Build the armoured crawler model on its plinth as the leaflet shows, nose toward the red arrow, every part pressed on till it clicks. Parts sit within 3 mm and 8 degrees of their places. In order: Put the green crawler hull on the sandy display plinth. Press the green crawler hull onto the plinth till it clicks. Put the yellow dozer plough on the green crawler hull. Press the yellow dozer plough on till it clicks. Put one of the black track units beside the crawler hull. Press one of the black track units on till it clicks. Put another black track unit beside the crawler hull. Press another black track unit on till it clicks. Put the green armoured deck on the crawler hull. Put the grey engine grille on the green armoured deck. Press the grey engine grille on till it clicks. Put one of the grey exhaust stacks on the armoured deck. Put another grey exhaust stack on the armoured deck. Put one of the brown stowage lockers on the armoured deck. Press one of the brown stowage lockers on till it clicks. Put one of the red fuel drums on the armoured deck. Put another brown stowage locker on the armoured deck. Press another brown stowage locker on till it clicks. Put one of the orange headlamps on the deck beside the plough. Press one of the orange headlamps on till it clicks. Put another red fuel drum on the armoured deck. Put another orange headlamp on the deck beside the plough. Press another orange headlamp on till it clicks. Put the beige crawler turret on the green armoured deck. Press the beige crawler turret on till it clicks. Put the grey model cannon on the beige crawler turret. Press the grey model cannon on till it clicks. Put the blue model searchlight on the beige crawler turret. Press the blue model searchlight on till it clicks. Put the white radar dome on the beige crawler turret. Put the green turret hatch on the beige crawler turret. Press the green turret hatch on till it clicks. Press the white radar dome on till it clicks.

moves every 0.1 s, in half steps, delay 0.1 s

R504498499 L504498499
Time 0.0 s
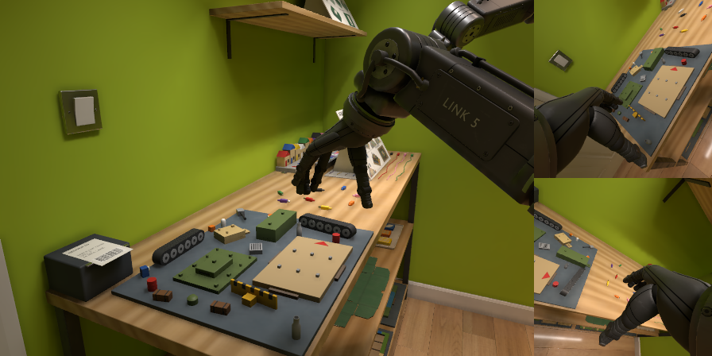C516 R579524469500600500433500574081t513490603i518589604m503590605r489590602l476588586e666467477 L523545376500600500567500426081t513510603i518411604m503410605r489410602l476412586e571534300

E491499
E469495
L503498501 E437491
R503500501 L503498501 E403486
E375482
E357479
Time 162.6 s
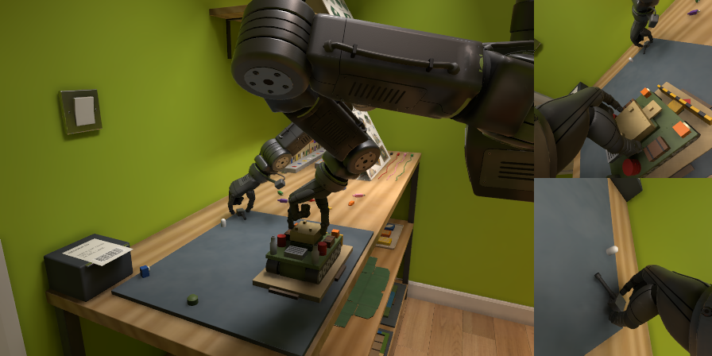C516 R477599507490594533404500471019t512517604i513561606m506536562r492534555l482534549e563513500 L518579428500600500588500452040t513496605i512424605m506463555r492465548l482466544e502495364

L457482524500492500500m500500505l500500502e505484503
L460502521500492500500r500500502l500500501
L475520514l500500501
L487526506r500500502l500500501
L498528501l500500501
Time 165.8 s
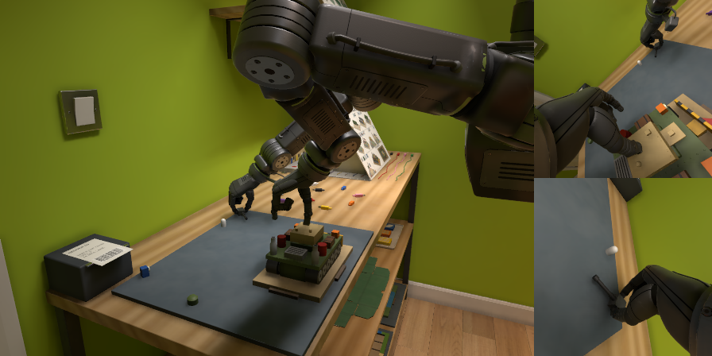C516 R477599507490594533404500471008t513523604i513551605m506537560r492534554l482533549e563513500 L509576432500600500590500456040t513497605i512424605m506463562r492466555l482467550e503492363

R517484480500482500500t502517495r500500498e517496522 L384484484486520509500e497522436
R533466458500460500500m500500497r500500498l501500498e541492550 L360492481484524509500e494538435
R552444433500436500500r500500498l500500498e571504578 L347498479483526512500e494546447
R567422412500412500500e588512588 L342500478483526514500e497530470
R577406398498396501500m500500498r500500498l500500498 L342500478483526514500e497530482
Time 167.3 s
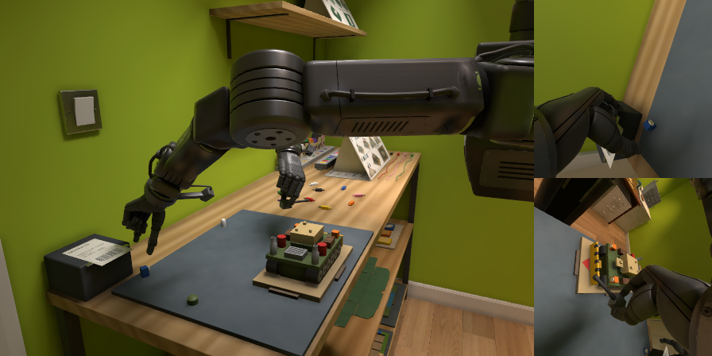C516 R510577457468594487542501409008t513524604i514551605m506538553r492535547l482534543e577520514 L434585421474594478563499422040t513497605i513424605m506463562r492466555l482467550e500511358

R565502406499402498500e430472432
R551506428499424498500e438466436
R534506454499450498500e455474451
R519504475
hold
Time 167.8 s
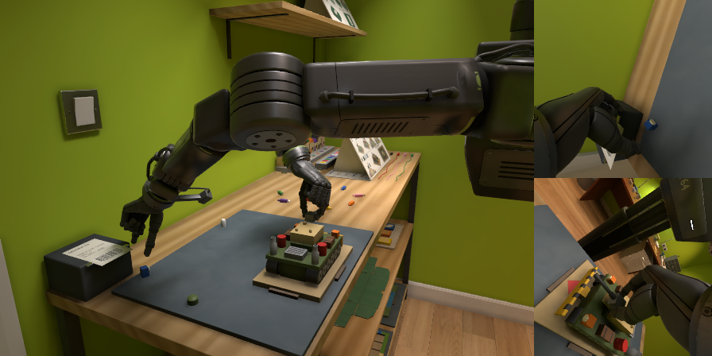C516 R522577439483594470587500451008t514524604i514551605m506538553r491536547l482535542e565515503 L433585421473594478563500422040t513497605i513424605m506463562r492466555l482467550e500511358

hold
hold
hold
hold
hold
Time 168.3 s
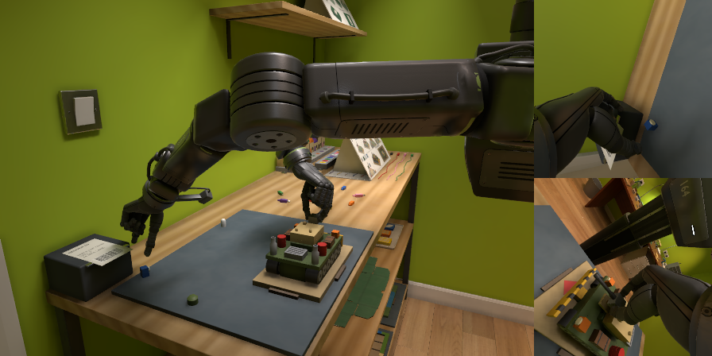C516 R523578438485594470589500455008t514524604i514551605m506538553r491536547l482535542e564514501 L433585421473594478563500422040t513497605i513424605m506463562r492466555l482467550e500511358

R503500503 L504498501
L505498503
hold
hold
hold
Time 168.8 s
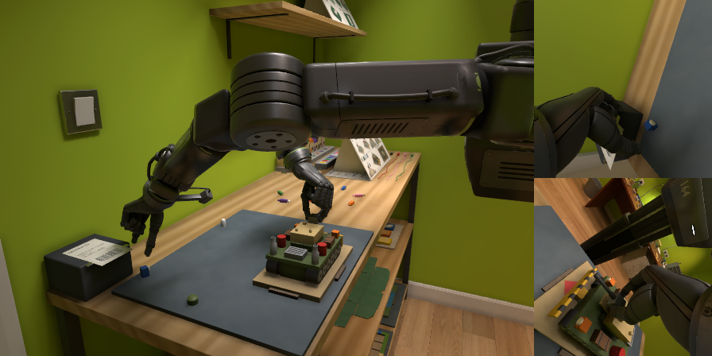C516 R523578438485594470589500455008t514524604i514551605m506538553r491536547l482535542e564515502 L433585422473594478563500422040t513497605i513424605m506463562r492466555l482467550e500511358

hold
R504502499502500499500 Lt500496500i500505500
R504504499501502497500 Lt500491500i500510500
R504506499 Lt500490500i500511500
R502508499 Lt500491500i500511500
R502510499 Lt500492500i500505500
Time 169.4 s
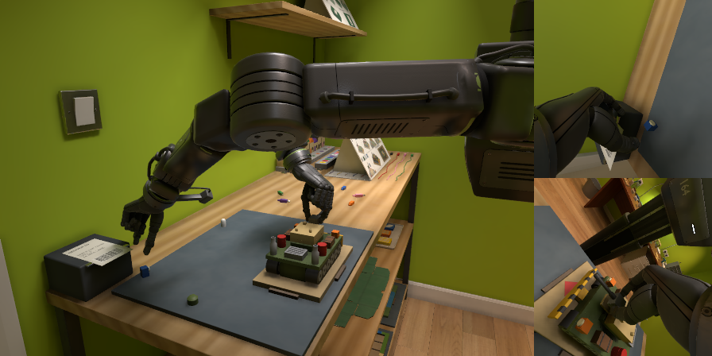C516 R523579438485594470589499454008t514524604i514551605m506538553r491536547l482535542e564515501 L433585422473594478563500422027t513488605i513435606m506463562r492466555l482467550e500511358

R502512499 Lt500493500i500505500
Lt500498499i500506499l500500499
Lt500499500i500503500
Lt500497499i500503499
Lt501490498i501507498m500500499r500500499l500500499
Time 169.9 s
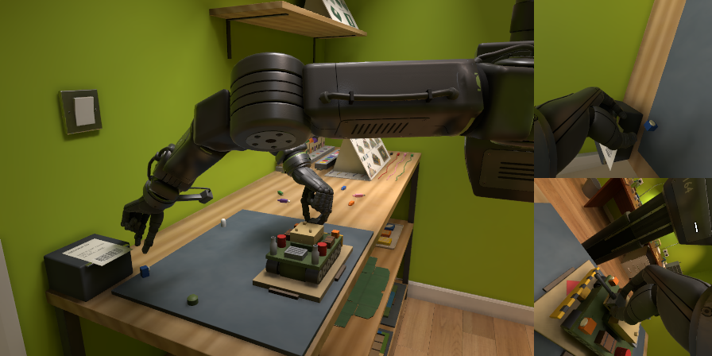C516 R523581438486594470589499454008t514524604i514551605m506538553r491536547l482535542e564516501 L433585422473594478563500422017t513482605i513442605m506463562r492466555l482467550e500511358

Lt500499500i500501500m500500501r500501500l500500501
Li500497501
R504500501t501509498i501492498 L504508499r500500501
Rt499500500i500499500 L504524499
R503502501t500499500i500501500 L504544499
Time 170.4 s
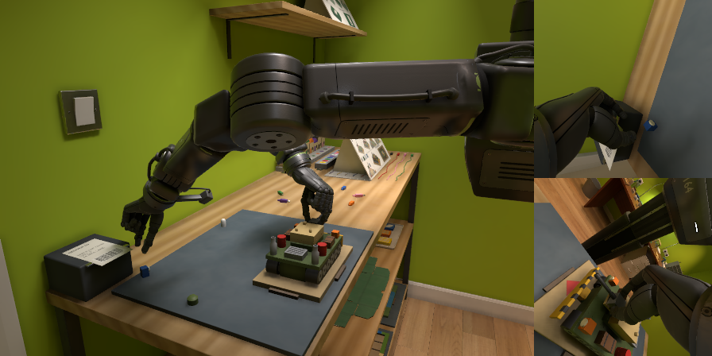C516 R523581438485594470589499454008t514524605i514552606m506538553r491536547l482535542e564516501 L433586422473594478563500422015t513480604i513442605m506463563r492466555l482467550e500511358

Rt500499500i500501500 L504560501
Rt500498500i500502500 L504562501
Rt500497500i500502500 L504552501
R504490499502500499500t500495500i500506500m500499503r500500502l500500502 L504534501
R506474498504500499500t499497500m500499506r500499503l500499503 L504518499
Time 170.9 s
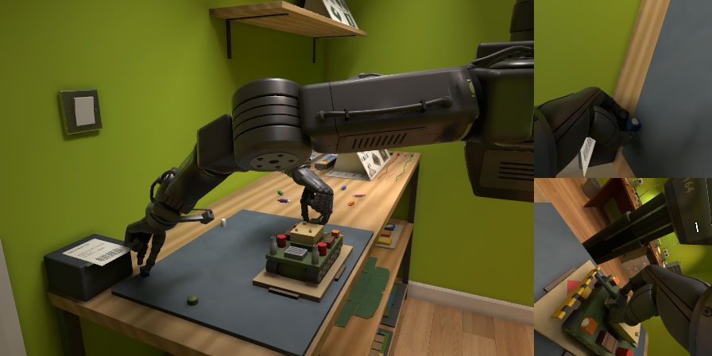C516 R523581438486594470589499454013t514521605i514555606m506538553r491536547l482535543e564517501 L433597422473594478563500422015t513480604i513442605m506463563r492466556l482467550e500518361

R509462495515500493500t499499500i499504500m500499506r500498506l501498505e487466485 Ll501500500
R515458487533500484500m499500505r500499505l500499503e473442460
R517470482545500477500m499500504l500500503e458432433
R519490481547500477500m500500502r500500502l500500502e458442425
R516510484536500482500m500500502r500500502
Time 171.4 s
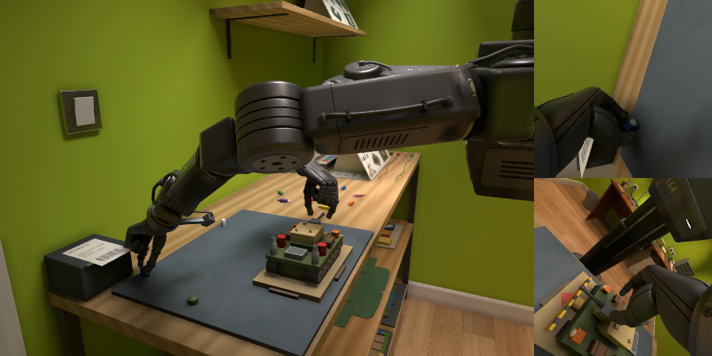C516 R526575437494599487589500454017t513519605i513560606m505536561r491534553l481533548e561509496 L433597422472594478562500422016t512480604i513442605m506463563r492466556l481467550e500519362

R510522493522500489500 Ll502500500
R506526498l501500501
R502526499r500500501 L503510497501500497500l502500501
R502522499 Ll502500501
hold
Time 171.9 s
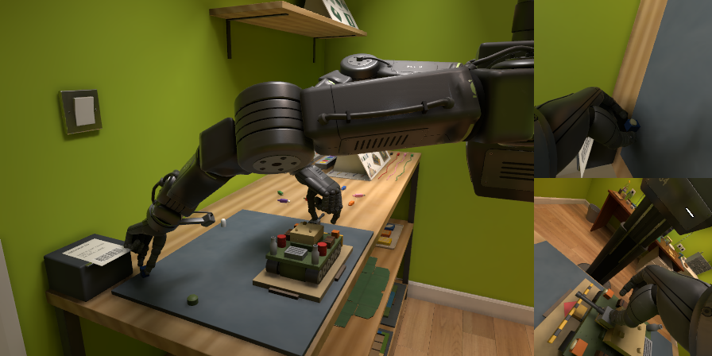C516 R528578436500600500589500454017t513519604i513560606m505536562r491534555l482533550e556506488 L433597422472594478562500422016t512480604i513442605m506463563r492466556l482467550e500519362

L503510497l502500501
Rt499501500
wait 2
Rt499501501 L504494499500500500500
L504480499
L502466499
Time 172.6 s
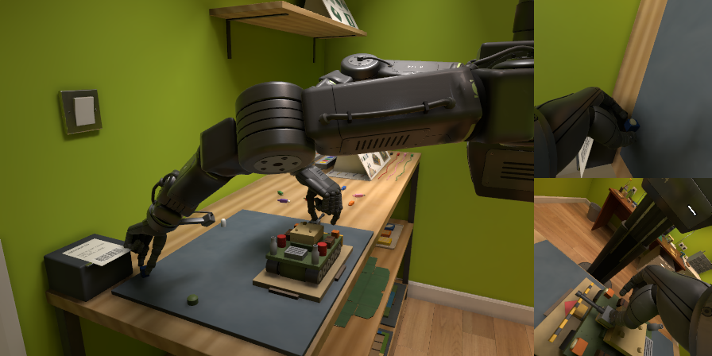C516 R528578436499600501589502454017t513519604i513560606m505536562r491534556l482533550e556506488 L433597422473594478562500422016t512480604i513442605m506463563r492466556l483467550e500519362

Rt498500501 L502456499
R504518501 L503464501l499500499
hold
Rt497500501
hold
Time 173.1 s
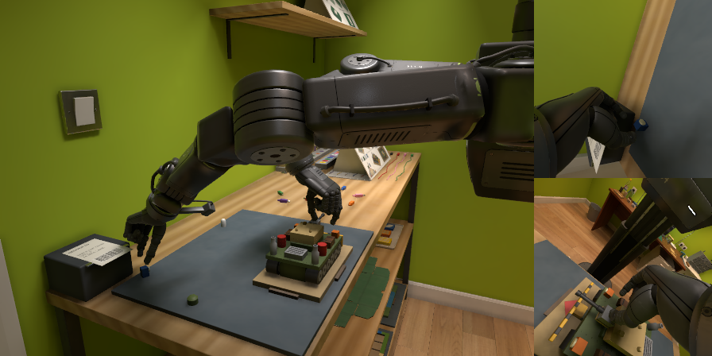C516 R528578435499600501589502454016t514519604i513560606m505536562r491534556l482533550e556506488 L434591422472594479562500422016t512480604i513442605m506463563r492466556l482467550e500516359

Rt497500501
hold
Rt496499501
hold
L500500500
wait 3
R503504501t496498500 L500490500
R501490502 L500478500
R492482509497510497500 L500468500e498476501
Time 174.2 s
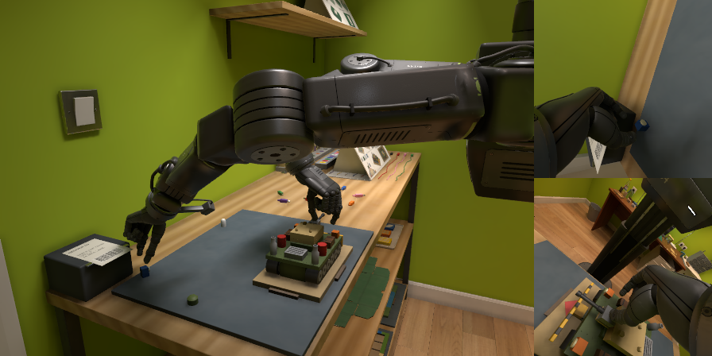C516 R528578436499600501589502454016t513520605i513560606m505536562r491534556l482533550e556505488 L433591422473594479562500422016t512480604i513442605m506463563r492466556l482467550e500516359

R479476519497526497500 L502464499499500498500e499476498
R458476538497552499500t502500500e512496526 L504470499
R436484558497576499500e520506538
R418492572497596499500e523508541
R408498581495606497500e528528548
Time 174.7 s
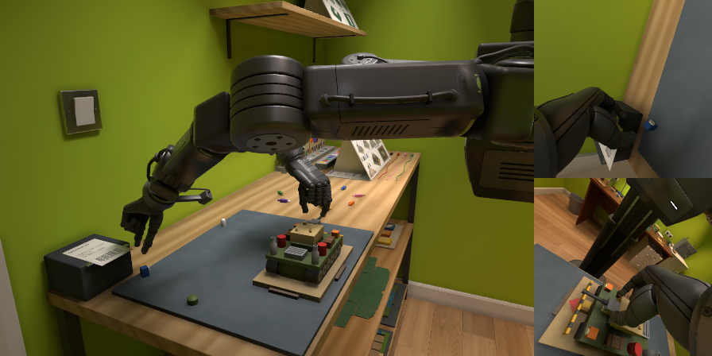C516 R521574440501600500576499435017t511518605i513560606m505536562r491534556l482533550e559505492 L433585421473594479562500422016t512480604i513442605m506463563r492466556l482467550e500512358

R403500585496610499500e527534546
R403500585496612499500e529540545
R403498585496612501500e527536540
R403500585496612501500e525536532 Le498504507
R403506585497612503500
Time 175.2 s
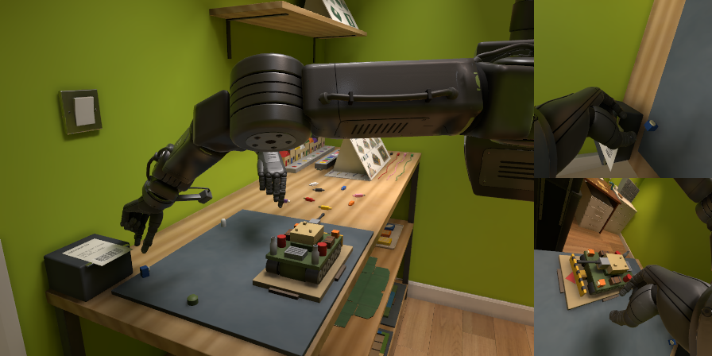C516 R502574457501600496510496401017t512519605i513560606m505536562r491534556l482533550e564510501 L433585422473594478562500422016t512480604i513442605m506463563r492466556l482467550e500511358

R403516585497612503500
R403536585497612503500
R402558583497612505500e488524483
R406574580497610505500
R411578576500604506500
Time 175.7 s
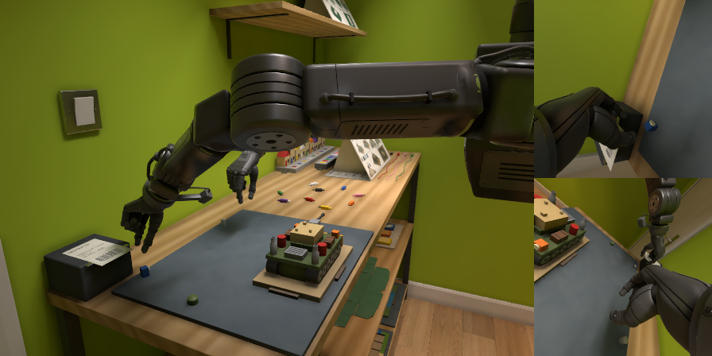C516 R482579474498600494437494422017t512519605i513560606m505536562r491534556l482533550e566515504 L433585422473594478562500422016t512480604i513442605m506463563r492466556l482467550e500511358

R429566560500584506500
R449548543502562506500
R472526524502536506500
R487512511
hold
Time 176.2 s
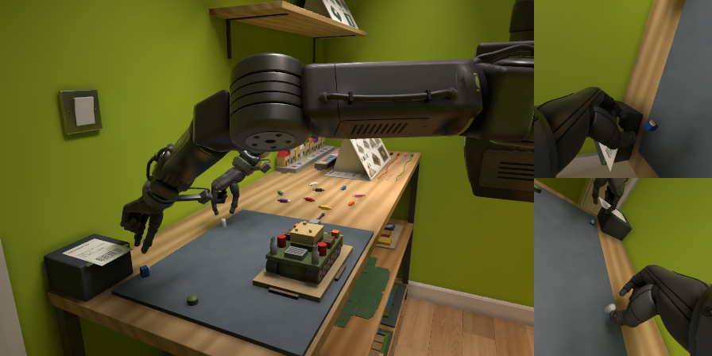C516 R467592486493600496406492467017t512519605i513560606m505536562r491534556l482533550e561521496 L433585422473594478562500422016t512480604i513442605m506463563r492466556l482467550e500511358

hold
hold
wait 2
R506498498
R508498498
L506496498
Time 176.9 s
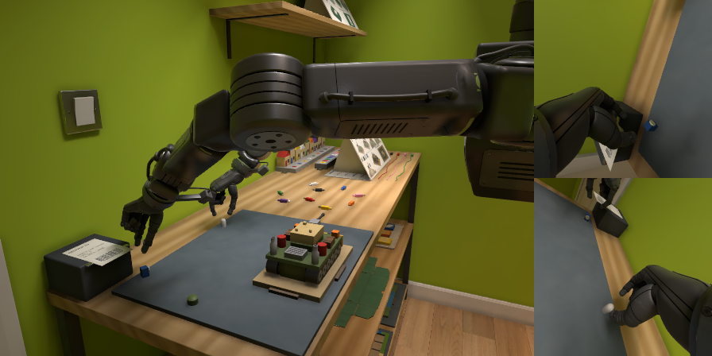C516 R466592486492600497405491469017t512519605i513560606m505536562r491534556l482533550e560522495 L433585422473594478562500422016t512480604i513442605m506463563r492466556l482467550e500511358

R506498498
hold
hold
hold
L503518501
L503536501
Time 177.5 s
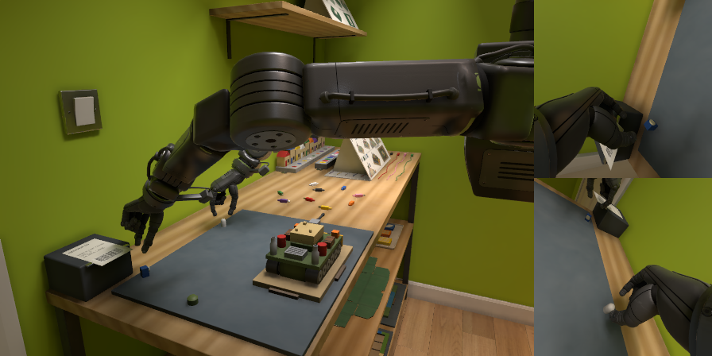C516 R467592486492600497405491469017t512519605i513560606m505536562r491534556l482533550e561521495 L433585421473594478562500422016t512480604i513442605m506463563r492466556l482467550e500511358

L504556501501500502500
L503564501
L504558501
L504544501
L504524499
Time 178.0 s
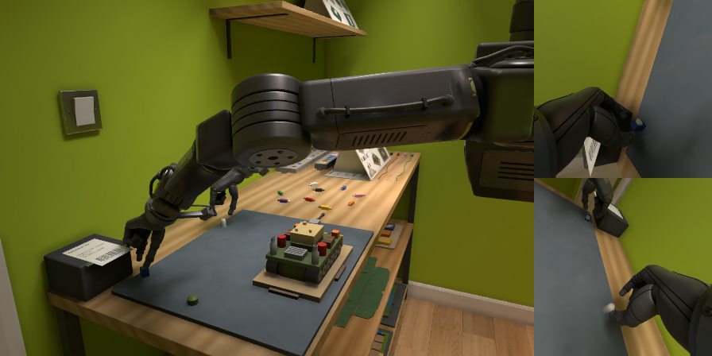C516 R467592486492600497405491469017t512519605i513560606m505536562r491534556l482533550e561521495 L433595422473594479562500422016t512480604i513442605m506463563r492466556l482467550e500518361

hold
hold
Ll501500501
hold
hold
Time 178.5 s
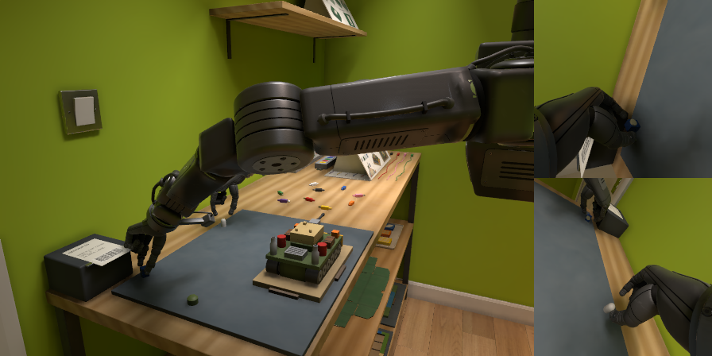C516 R467592486492600497405491469017t512519605i513560606m505536562r491534556l482533550e561522495 L433597422472594479562501422016t512480604i513442605m506463563r492466556l482467549e500519362

L504494499
L504480499500500500500
L504466499
L504456499
L504462499
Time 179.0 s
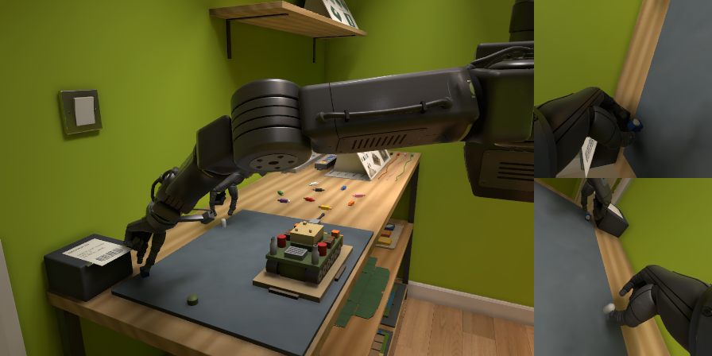C516 R466593486492600497405491469017t512519605i513560606m505536562r491534556l482533550e561522495 L433594422472594479562501422016t512480604i513442605m506463563r492466556l482467550e500518360

hold
hold
hold
hold
hold
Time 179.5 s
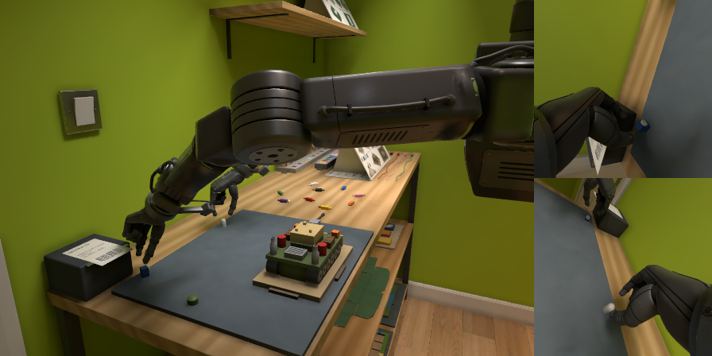C516 R467592486492600497405491469017t512519605i513560606m505536562r491534556l482533550e561521495 L433591422472594479562501422016t512480604i513442605m506463563r492466556l482467550e500516359

L504486499
L504474499499500498500
L504466499e499478503
L504464499
L504472499499500498500
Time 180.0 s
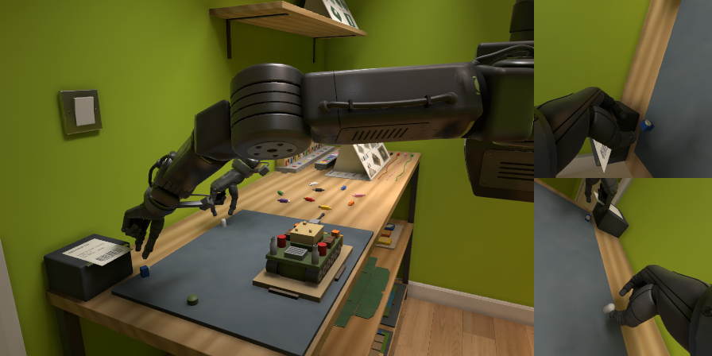C516 R467592486492600497405491469017t512519605i513560606m505536562r491534556l482533550e561521495 L433587422473594479562500422016t512480604i513442605m506463563r492466556l482467550e500514358

hold
hold
hold
hold
L504516501
L504536501
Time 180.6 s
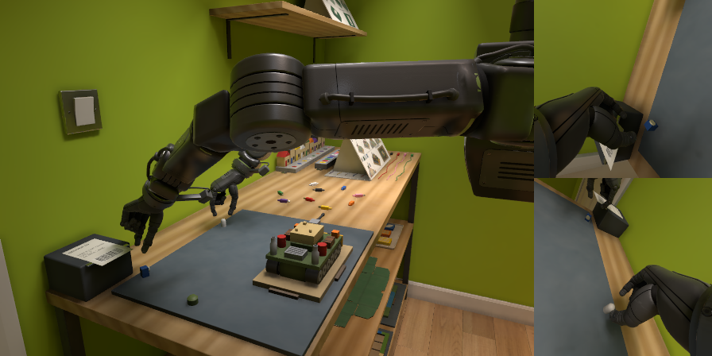C516 R467592486492600497405491469017t512519605i513560606m505536562r491534556l482533550e561521495 L433585422473594479562500422016t512480604i513442605m506463563r492466556l482467550e500511358

L504556501
L504564499
L504558501
L504544501
L504526501
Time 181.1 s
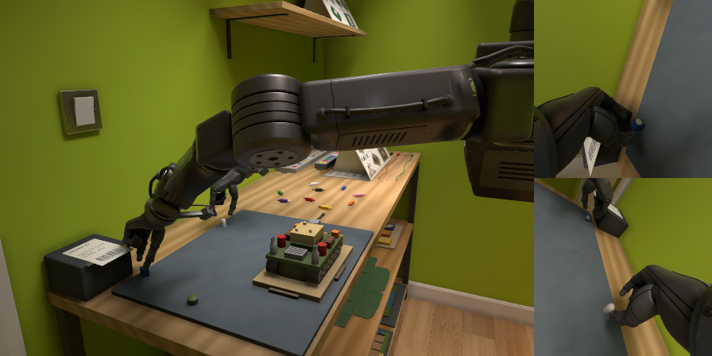C516 R467592486492600497405491469017t512519605i513560606m505536562r491534556l482533550e561521495 L433595422474594478562499422016t513480604i513442605m506463563r492466556l482467550e500518361

hold
L504510499500500500500
L503510497l501500500
hold
hold
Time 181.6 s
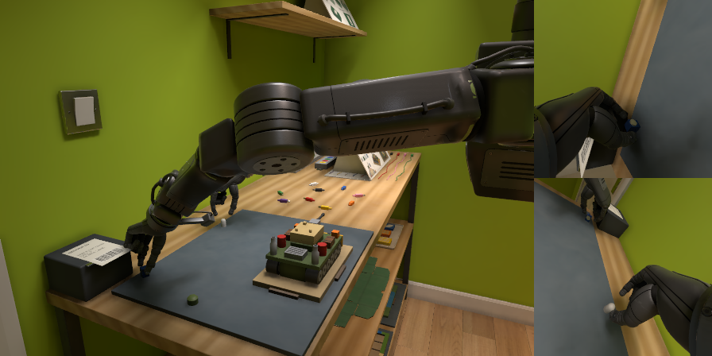C516 R467592486492600497405491469017t512519605i513560606m505536562r491534556l482533550e561522495 L433597422472594479562500421016t513480604i513442605m506463563r492466556l481467550e500520362

L503494497
L504480499500500500500
L504466499e498476494
L504456499
L504462499
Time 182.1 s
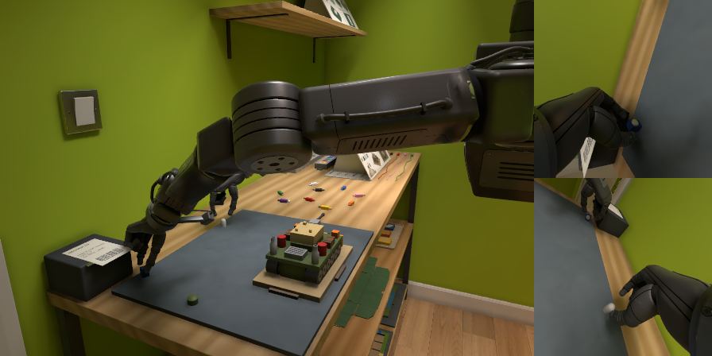C516 R467593486492600497405491469017t512519605i513560606m505536562r491534556l482533550e561522495 L433595422472594479562500421016t513480604i513442605m506463563r492466555l482467550e500518361

hold
hold
hold
hold
hold
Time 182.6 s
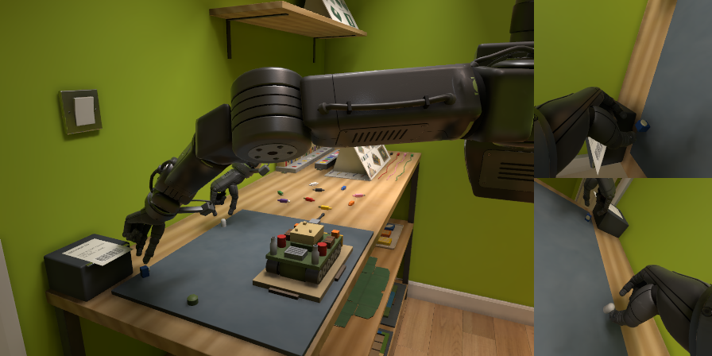C516 R467592486492600497405491469017t512519605i513560606m505536562r491534556l482533550e561522495 L433591422472594479562501421016t513480604i513442605m506463563r492466556l482467550e500515360

L506486500
L506474498
L504464499499500498500
L503464497
L504474499
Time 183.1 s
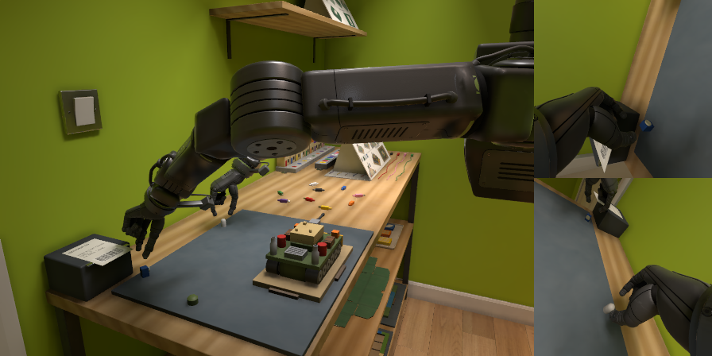C516 R467592486492600497405491469017t512519605i513560606m505536562r491534556l482533550e561521495 L433587422473594479562500421016t513480604i513442605m506463563r492466556l482467550e500513358

hold
hold
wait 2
L504500499
L504506499
L504518499
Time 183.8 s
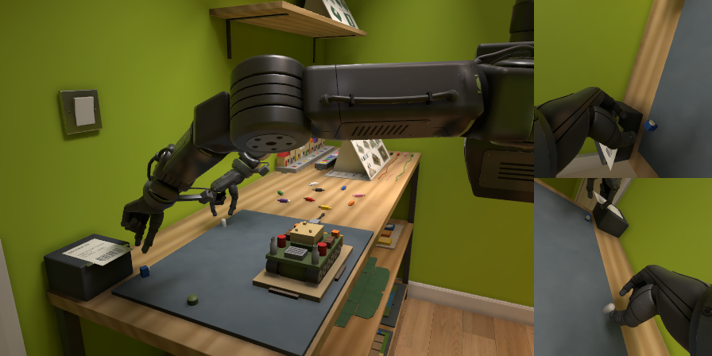C516 R467592486492600497405491469017t512519605i513560606m505536562r491534556l482533550e561521495 L433585422473594479562500421016t513480604i513442605m506463563r492466556l482467550e500512358

L504534499
L504550499
L504562499
L504556499e500536527
L504544499
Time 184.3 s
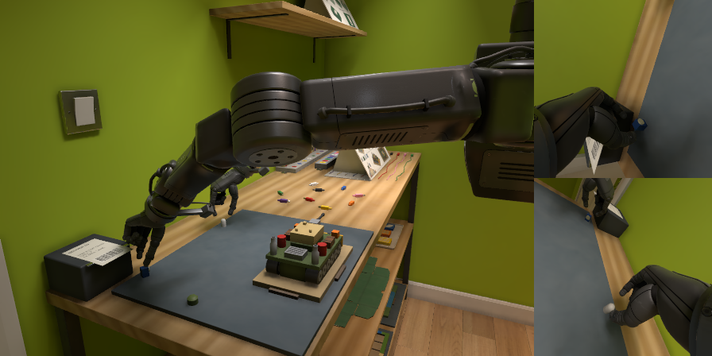C516 R467592486492600497405491469017t512519605i513560606m505536562r491534556l482533550e561521495 L433594421473594479562500421016t513480604i513442605m506463563r492466556l482467550e500516359

L504526499
hold
hold
hold
L504494499
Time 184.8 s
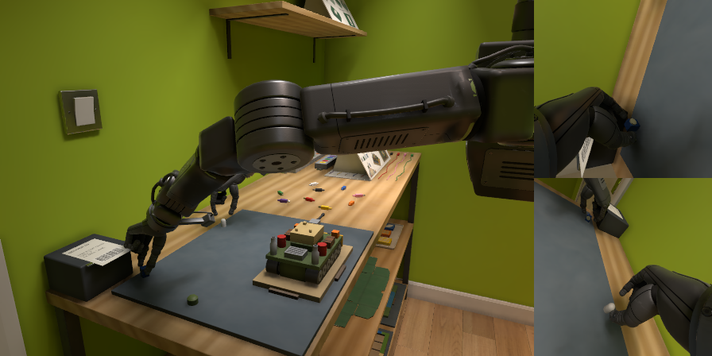C516 R467592486492600497405491469017t512519605i513560606m505536562r491534556l482533550e561522495 L433597422472594479562500421016t513480604i513442605m506463563r492466556l482468550e500519362

L504480499500500500500
L504466499
L504456499
L506462498
hold
